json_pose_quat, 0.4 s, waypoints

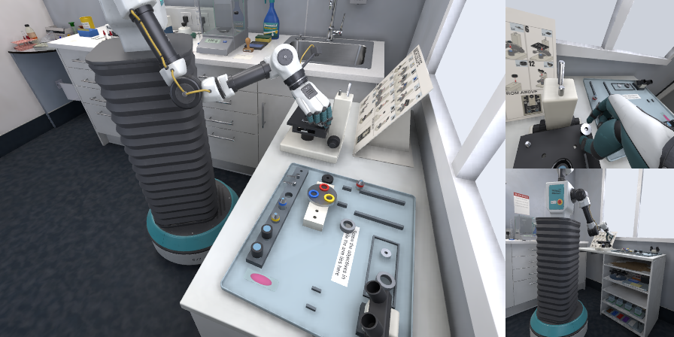R 526 -408 958, 31 12 -94, 36 -93 0, 15, tips 15 26 124, 16 67 125, 7 43 68, -10 41 59, -22 41 53. Base. Camera 207 -1083 1382, 11 76 -65, 99 -16 -3
{"arm": {"position": [0.526, -0.408, 0.958], "rotation": [0.030, -0.968, -0.182, -0.168], "gripper": 0.015, "thumb": [0.015, 0.026, 0.124], "index": [0.016, 0.067, 0.125], "middle": [0.007, 0.043, 0.068], "ring": [-0.010, 0.041, 0.059], "little": [-0.022, 0.041, 0.053]}, "base": [0.000, 0.000, 0.000]}

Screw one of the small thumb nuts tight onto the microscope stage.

{"arm": {"position": [0.528, -0.408, 0.958], "rotation": [0.095, -0.824, -0.540, -0.142], "middle": [0.007, 0.043, 0.071], "ring": [-0.010, 0.041, 0.064], "little": [-0.021, 0.039, 0.058]}}
